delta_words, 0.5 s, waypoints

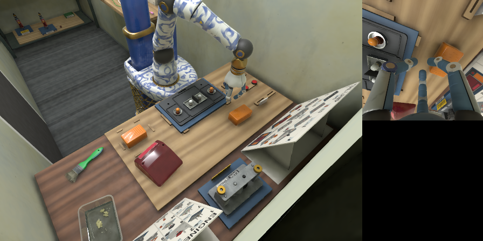R 216 711 698, -1 100 1, 49 1 -87, 24, tips 0 -20 146, 17 10 147, -18 10 147. Base. Camera 1574, -2 79 62, 100 2 0

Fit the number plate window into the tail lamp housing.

R right 165 down 19 away 27 tipnear 1 ccw 4 open 1t500501500i501500500m500500500 B500500500
